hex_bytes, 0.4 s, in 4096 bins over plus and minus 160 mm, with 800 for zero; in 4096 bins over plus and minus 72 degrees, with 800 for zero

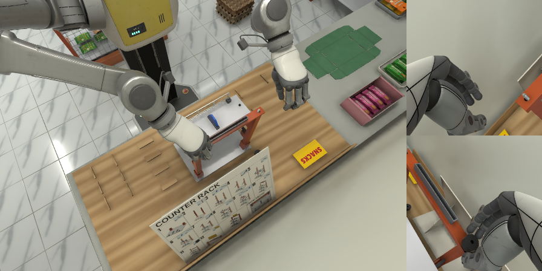R -37 569 199, -1 100 -1, 85 0 -52, 32, tips 15 27 134, 26 75 136, 7 75 136, -11 43 71. L 226 549 335, 23 95 -20, -32 27 91, 24, tips 15 -30 134, 25 -70 135, 7 -70 136, -12 -71 132. Base. Camera 1701, -2 92 38, 100 2 0

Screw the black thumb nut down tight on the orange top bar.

80F80D8008017FE4AAB038008008008008008008008008008008008007EF808801800800800C4D800800800800800800800800800800800800800800800
